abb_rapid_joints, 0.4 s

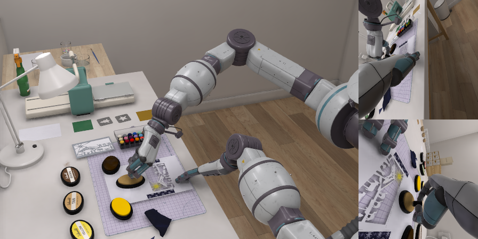R joints -22 124 50 99 102 -16 -52, 899 -287 51, 70 -13 -70, 25 96 8, 3, tips 24 39 133, 28 71 136, 9 54 86. L joints 122 24 -79 115 64 -79 26, 659 -120 5, 16 23 -96, -51 85 11, 36, tips 72 -128 92, 37 -178 118, 6 -190 124. Torso joints 279. Camera 1092 878 1000, -26 -80 -53, -95 31 0
T_ROB_R: MoveAbsJ [-22.0,123.9,49.8,99.3,101.8,-16.1,-51.6], vmax, fine, tool0;
T_ROB_R: g_MoveTo 3.3;
T_ROB_R: Set_thumb [24.1,39.0,133.0];
T_ROB_R: Set_index [27.5,71.5,135.5];
T_ROB_R: Set_middle [8.5,54.0,86.2];
T_ROB_L: MoveAbsJ [122.2,24.1,-79.3,114.9,64.0,-79.5,25.7], vmax, fine, tool0;
T_ROB_L: g_MoveTo 35.8;
T_ROB_L: Set_thumb [72.0,-128.0,91.6];
T_ROB_L: Set_index [37.2,-178.0,118.1];
T_ROB_L: Set_middle [6.0,-190.4,124.4];
Set_torso [279.1];

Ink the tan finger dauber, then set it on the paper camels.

T_ROB_R: MoveAbsJ [-16.7,118.5,47.1,105.7,97.9,-18.1,-48.7], vmax, fine, tool0;
T_ROB_R: g_MoveTo 0.0;
T_ROB_R: Set_thumb [24.9,44.4,131.4];
T_ROB_R: Set_index [28.3,65.4,133.2];
T_ROB_R: Set_middle [8.5,54.2,79.8];
T_ROB_L: MoveAbsJ [122.4,23.7,-79.6,114.4,64.6,-80.1,25.2], vmax, fine, tool0;
T_ROB_L: g_MoveTo 33.1;
T_ROB_L: Set_thumb [72.2,-127.9,91.7];
T_ROB_L: Set_index [38.9,-175.2,121.9];
T_ROB_L: Set_middle [6.9,-187.5,128.3];
